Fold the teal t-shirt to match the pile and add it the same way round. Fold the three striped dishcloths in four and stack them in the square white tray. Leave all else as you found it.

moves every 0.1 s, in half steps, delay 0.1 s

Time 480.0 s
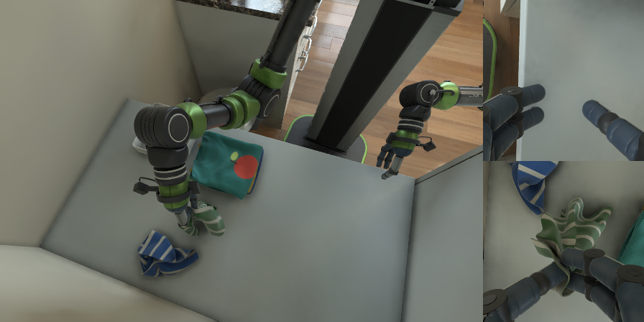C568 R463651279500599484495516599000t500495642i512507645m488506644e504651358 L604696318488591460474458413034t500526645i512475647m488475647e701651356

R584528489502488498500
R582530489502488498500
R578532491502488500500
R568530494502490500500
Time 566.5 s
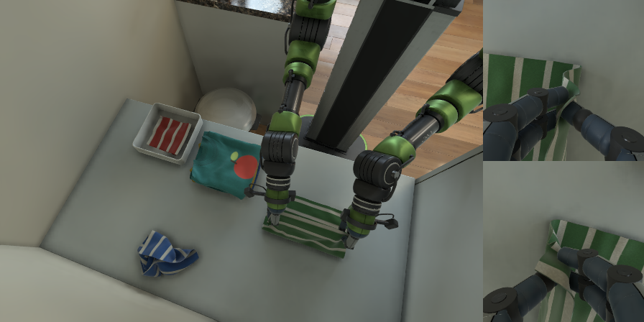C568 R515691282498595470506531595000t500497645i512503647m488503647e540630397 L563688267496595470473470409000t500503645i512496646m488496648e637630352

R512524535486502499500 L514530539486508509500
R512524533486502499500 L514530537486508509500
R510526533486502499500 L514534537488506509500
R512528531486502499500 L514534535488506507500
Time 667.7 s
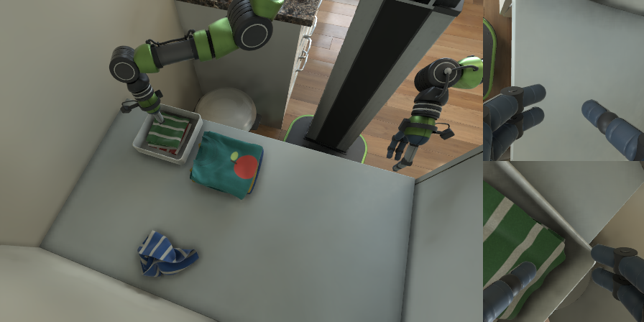C568 R415688374482594528450466580049t500466646i512533646m488533647e500620393 L603677318488591459474458413033t500525646i512476647m488475647e698612355

R502444496482504497500
R503444490482504499500
R503446482482502499500
R503448476482502499500
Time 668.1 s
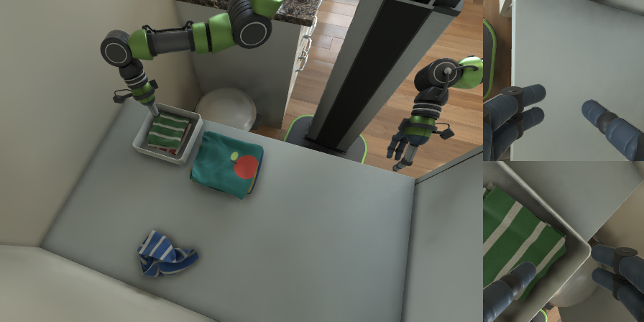C568 R415680373484597519451476584049t500466646i512533646m488533647e500620395 L603677318488591459474458413033t500525646i512476647m488475647e698612355

R502450470482502499500
R502450466480504501500
R504450460480504501500
R505452454480504499500
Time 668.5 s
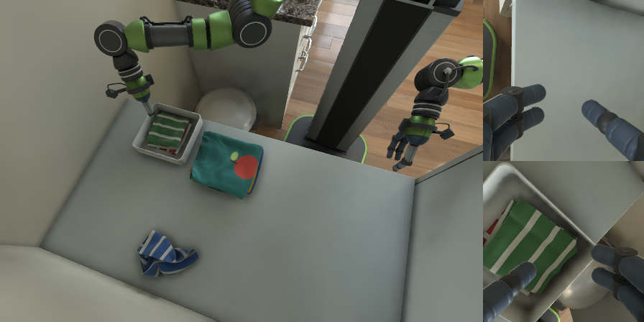C568 R415672368484598509453484587049t500466646i512533646m488533647e500620395 L603677318488591459474458413033t500525646i512476647m488475647e698612355

R505454446482502499500
R505456442482502499500
R504458438482502501500
R504462438482502501500
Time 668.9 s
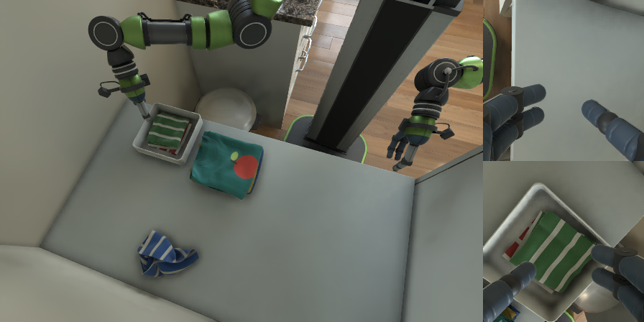C568 R415665360485599500454493588049t500466646i512533646m488533647e499620394 L603677318488591459474458413033t500525646i512476647m488475647e698612355

R505470448486502501500
R504478462490502499500
R503486478
hold
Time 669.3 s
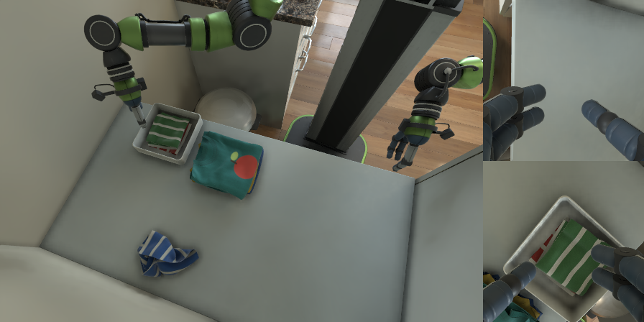C568 R416661351485599493455499589049t500466646i512533646m488533647e499620392 L603677318488591459474458413033t500525646i512476647m488475647e698612355

R502496496498500500500
R502498500
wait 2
R505498488498502500500t500497500i500503500m500503500
R510500471496504500500
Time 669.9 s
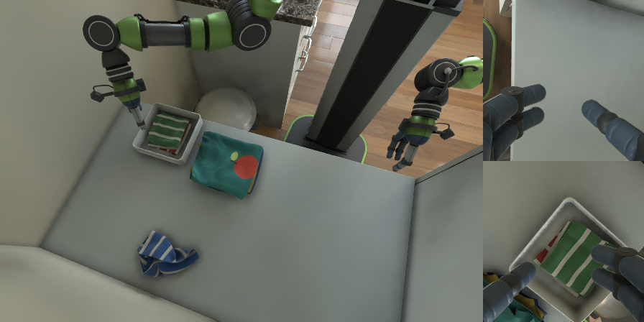C568 R416661350485599492455500589049t500466646i512533646m488533647e499619392 L603677318488591459474458413033t500525646i512476647m488475647e698612355

R515500451t500497500
R518502439494506500500
R520502429494506502500
R520502425492508500500
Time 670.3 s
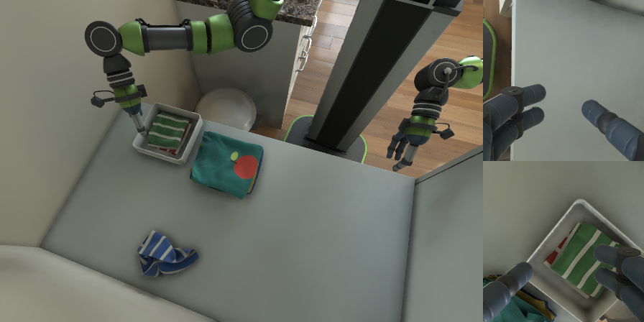C568 R417661344485598491457502590055t500463645i512535646m488535647e500620390 L603677318488591459474458413033t500525646i512476647m488475647e698612355

R522502423492508500500
R520502425492508500500
R518502433494508500500
R517500445494506500500
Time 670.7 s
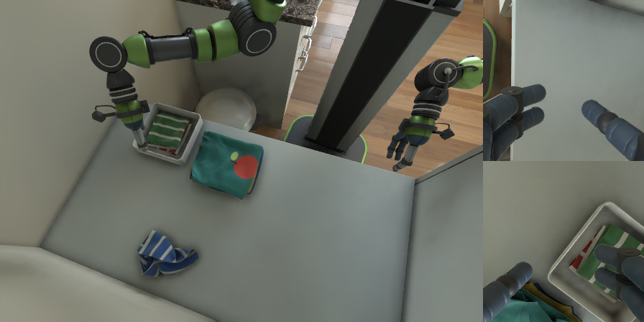C568 R420661332484598488461505592055t500463645i512536646m488536647e501620387 L603677318488591459474458413033t500525646i512476647m488475647e698612355

R512498463
hold
hold
hold
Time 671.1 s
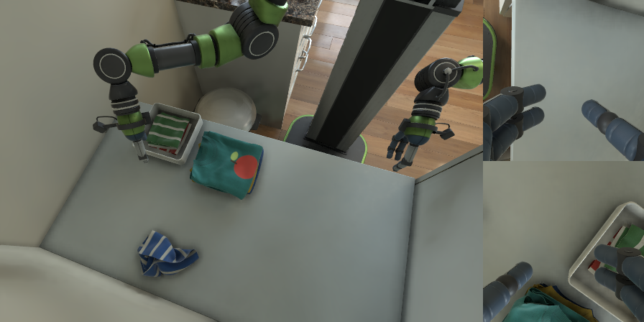C568 R422662325484598486463507593055t500463645i512536646m488536647e502620385 L603677318488591459474458413033t500525646i512476647m488475647e698612355

hold
R503500490498502500500t500498500i500503500m500502500
R506500474498504500500
R513500447494508500500i500502500m500502500
R518502425492512498500
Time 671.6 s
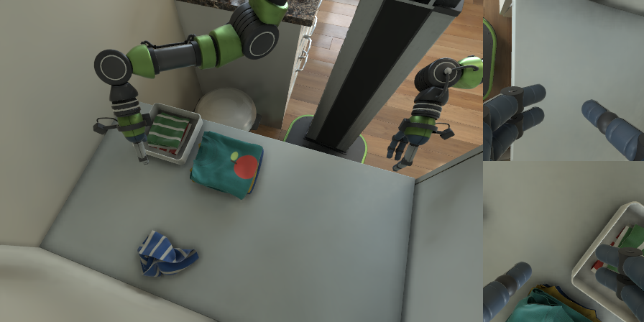C568 R422662323484598486464508593058t500462645i512537646m488537647e502620385 L603677318488591459474458413033t500525646i512476647m488475647e698612355

R521504409490516499500
R522504401490518497500
R522506397490518497500
R520508395490516497500
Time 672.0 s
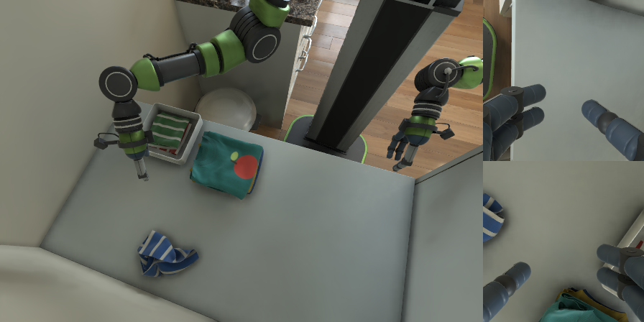C568 R425663311483597483471512595059t500461645i512538646m488538647e503619380 L603677318488591459474458413033t500525646i512476647m488475647e698612355

R518510395490516497500
R516512395488516499500
R514514397488516499500
R514516397488516497500
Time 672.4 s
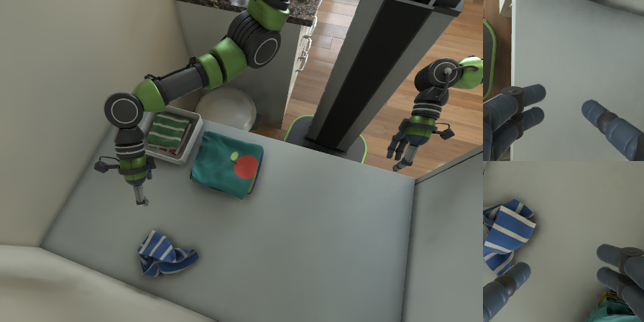C568 R427664294484597479480517596059t500461645i512538646m488538647e502617374 L603677318488591459474458413033t500525646i512476647m488475647e698612355

R512518397488516497500
R512520397488516497500
R510524397488516497500
R508524401488516497500
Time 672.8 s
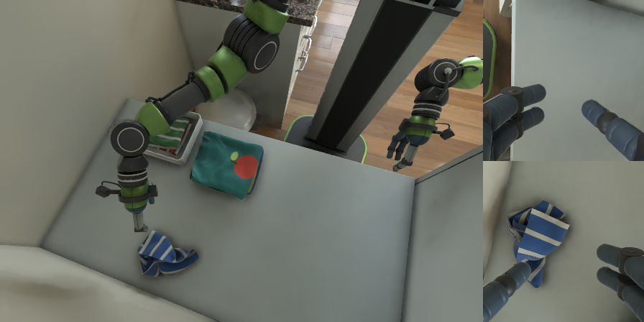C568 R429667278484596475488523597059t500461645i512538646m488538647e500612366 L603677318488591459474458413033t500525646i512476647m488475647e698612355

R505520420490512497500
R505516442492510498500
R504508466
hold
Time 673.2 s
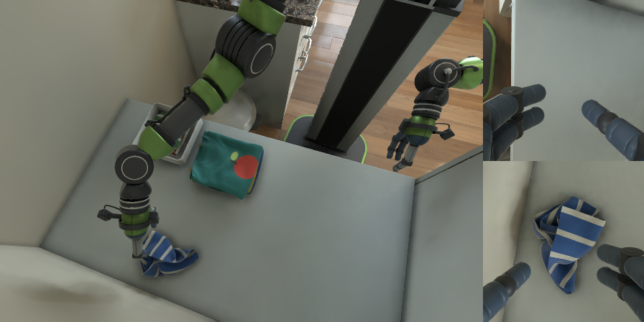C568 R430671264484594471496528596059t500461645i512538646m488538647e497606357 L603677318488591459474458413033t500525646i512476647m488475647e698612355

hold
hold
hold
R514490493502492502500t500504500i500496500m500496500
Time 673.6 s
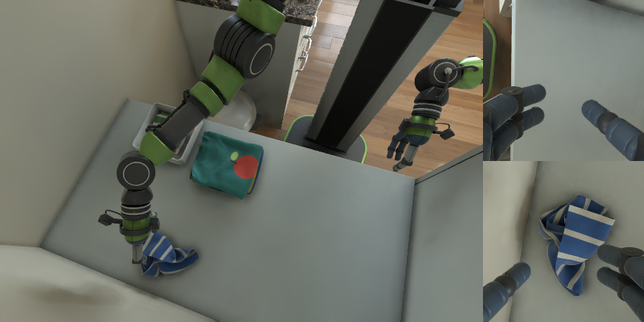C568 R430672262483594471497529596059t500461645i512538646m488538647e497604356 L603677318488591459474458413033t500525646i512476647m488475647e698612355

R529484484502482504500t500512500i500488500m500488500
R547474473504472508500t500508499i500494500m500494500
R558470469507464510500t500502500i500498500m500498500
R564466464507460512500t500501500i500499500m500499500
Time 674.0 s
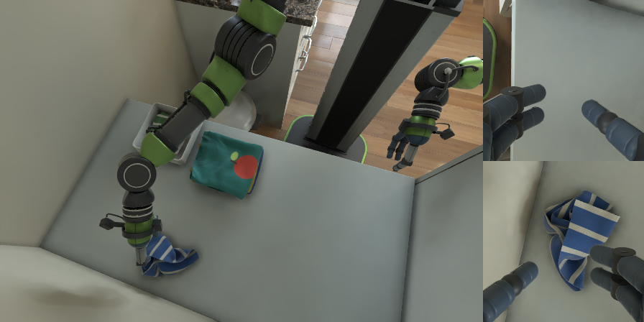C568 R433670259484594470490528595043t500470645i512530646m488530647e498605355 L603677318488591459474458413033t500525646i512476647m488475647e698612355

R566464464507460512500t500513497i500490498m500489498
R560466466507462510500t500503500i500497500m500497500
R552470471506468508500t500507499i500494499m500494499
R535478480504476506500t500496502i500501501m500501501
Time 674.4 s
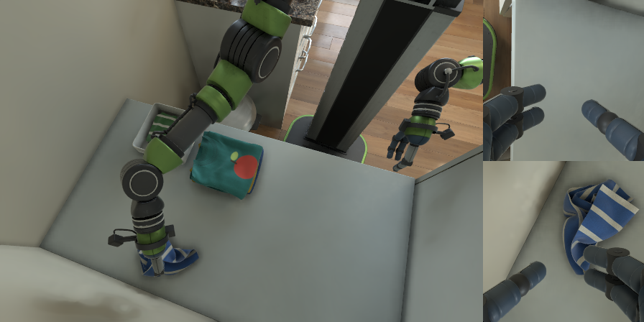C568 R443665254484594471469523592031t500477644i512525646m488525646e500605353 L603677318488591459474458413033t500525646i512476647m488475647e698612355

Rt500497501
hold
Rm500501500
R502498502
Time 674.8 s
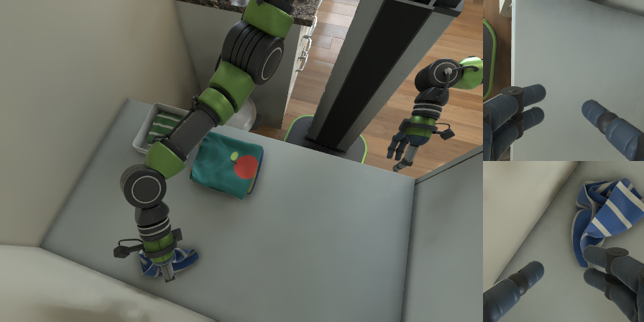C568 R447663251484594471459521589035t500473645i512526646m488525647e501603351 L603677318488591459474458413033t500525646i512476647m488475647e698612355

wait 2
R502502502
R502508502e500508498 L500498502e502508504
R502516502e498518498 Le504516504
R500526502e498528498 Le506526504
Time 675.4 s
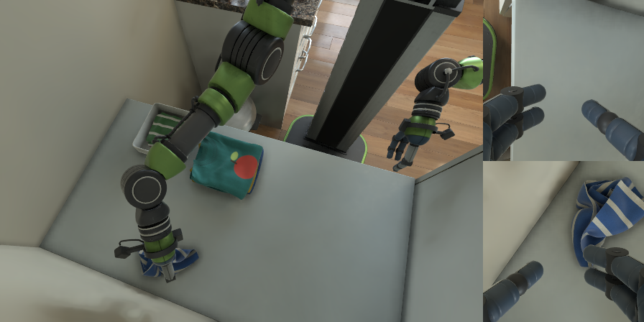C568 R447663251485594471459521589036t500473645i512526647m488526647e501604351 L603677318488591459474458413033t500525646i512476647m488475647e698612355

R500534502e498536498 Le506532504
R500540502e498542498 L502498502e508538504
R500546502e498548498 Le508542502
R502550502e500552500 Le508548502
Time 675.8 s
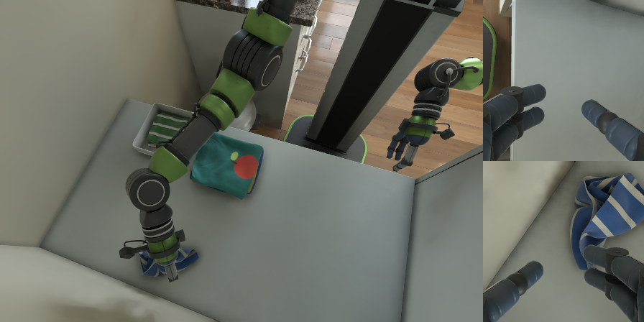C568 R447669251485594471459521589036t500473645i512526647m488526647e501609351 L603677318488591460474458413033t500525646i512476647m488475647e699617355

R502554502e500554498 Le506552502
R502556502e500556498 Le504554504
R500554502e498556498 Le504554504
R500552502e498554498 Le502554504
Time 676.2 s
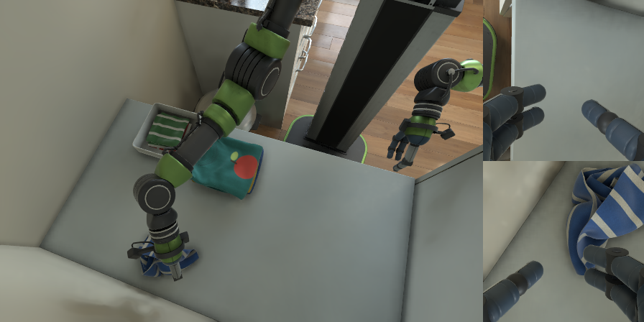C568 R447678251485594471459521589036t500473645i512526647m488526647e501617351 L603677318488591460474458413033t500525646i512476647m488475647e700624355

R500548502e498550498 Le502550502
R500544502e498544498 Le500546502
R500536502e498538498 L500500502e498540502
R500530502e500530498 Le498532502
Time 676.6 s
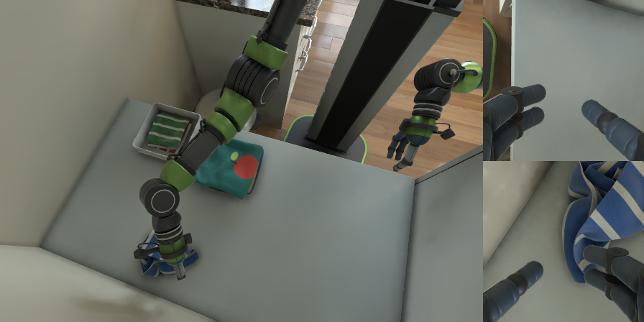C568 R447685251485594471459521589036t500473645i512526647m488526647e501625351 L603677318488591459474458413033t500525646i512476647m488475647e701632355

R502520504e500520500
Re500510500
hold
hold
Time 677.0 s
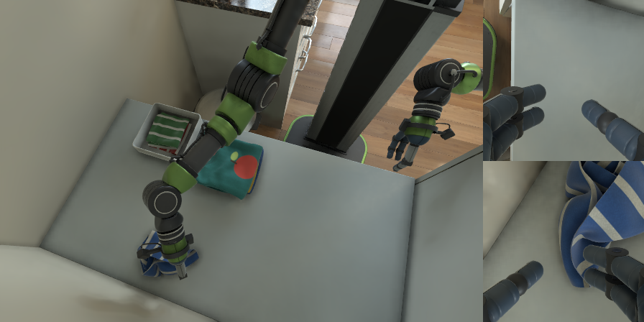C568 R447689251485594471459521589036t500473645i512526647m488526647e501630351 L603677318488591459474458413033t500525646i512476647m488475647e701636355

R500500502
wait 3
R500506500
R500514500
R500522498
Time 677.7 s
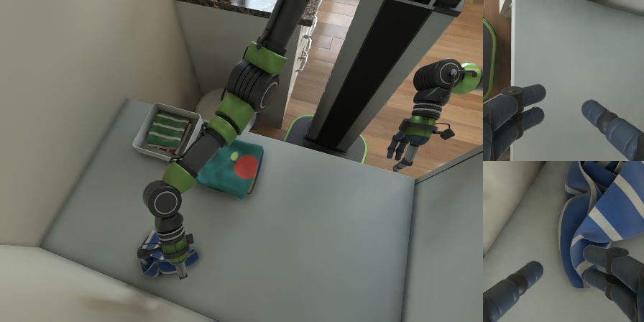C568 R447689251485594471459521589036t500473645i512526647m488526647e501629351 L603677318488591459474458413033t500525646i512476647m488475647e701636355

R500528498
R500532496
R500534496
R500532496
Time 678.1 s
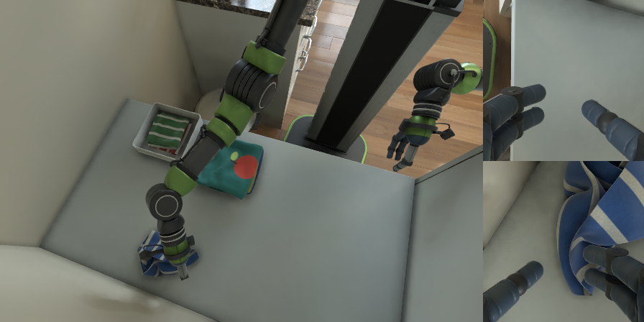C568 R447694250485594471459521589036t500473645i512526647m488526647e500628350 L603677318488591459474458413033t500525646i512476647m488475647e701636355

R500526498t500503500i500497500m500497500
R500518502t500506498i500495499m500495499
R500510502t500503500i500497500m500497500
R498504504t500504499i500497499m500497499
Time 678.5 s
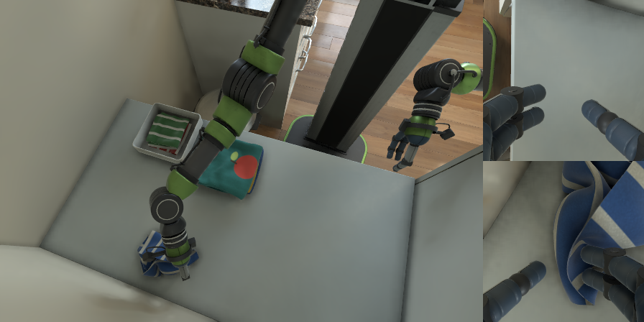C568 R447698250485594471459521589029t500477645i512523646m488523646e499625348 L603677318488591459474458413033t500525646i512476647m488475647e701636355

R498502504t500511497i500491498m500491498
R498502506t500503501i500496501m500496501
Rt500502501i500497501m500497501
R500502506t500500502i500498501m500498501
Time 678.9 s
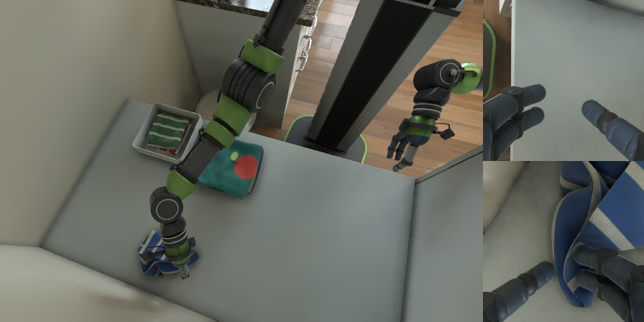C568 R446699250485594471459521589018t500483644i512518646m488518646e498625347 L603677318488591459474458413033t500525646i512476647m488475647e701636355

R500500506t500503499i500497499m500497499
R498500506t500512495i500490496m500490496
R498500506t500504500i500496500m500496500
hold
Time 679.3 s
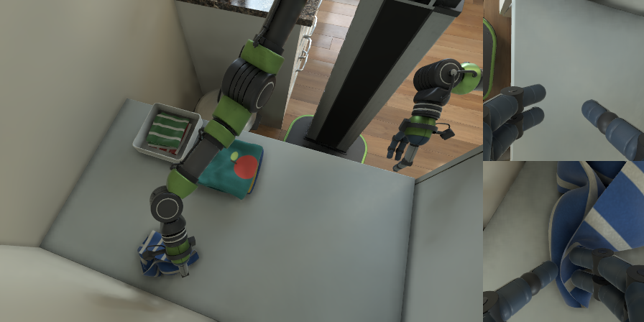C568 R446699251485594471459521589006t500489643i512512644m488512644e498625348 L603677318488591459474458413033t500525646i512476647m488475647e701636355

Rt500498503i500500502m500500502
Rt500502501i500497501m500497501
Rt500503501i500496501m500496501
Rt500504500i500495500m500495500
Rt500505500i500495500m500495500
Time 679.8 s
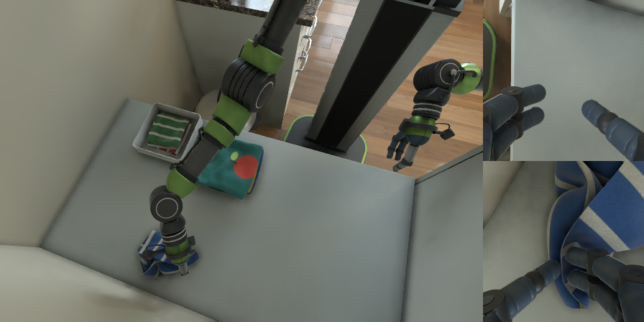C568 R446699251485594471459521589003t500489645i512510647m488510647e498625348 L603677318488591459474458413033t500525646i512476647m488475647e701636355

Rt500505500i500494500m500494500
Rt500505500i500495500m500495500
Rt500505500i500494500m500494500
Rt500509496i500492497m500493497
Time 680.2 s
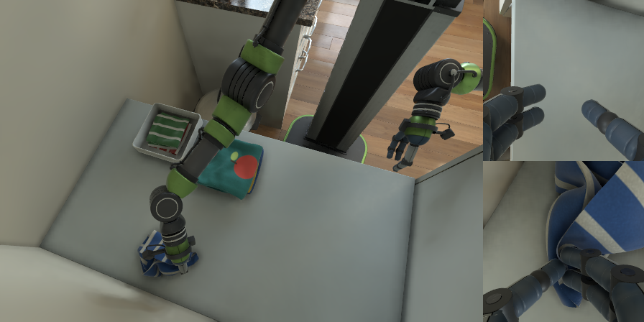C568 R446699251485594471459521589000t500493647i512506648m488505648e498625348 L603677318488591459474458413033t500525646i512476647m488475647e701636355

Rt500521488i500482491m500483491
Rt500530480i500474485m500475485
Rt500531479i500474484m500475485
R502494504m500476486
